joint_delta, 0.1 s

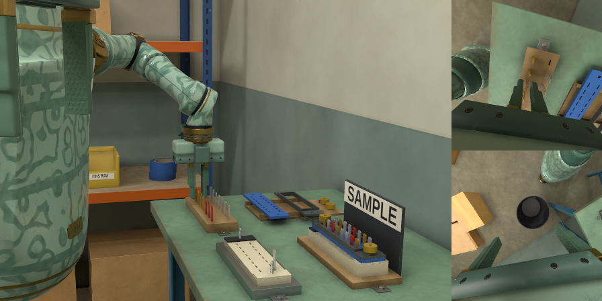R joints 19 136 -15 106 162 -94 29, 341 -482 337, 0 0 -100, 0 100 0, 110. L joints 50 93 -68 136 97 -83 3, 288 380 48, 0 0 -100, 92 40 0, 15. Torso joints 322. Base. Camera 528 -878 384, -14 97 -18, 99 14 1

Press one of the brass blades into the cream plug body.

L500499500499500500500485 B500500500
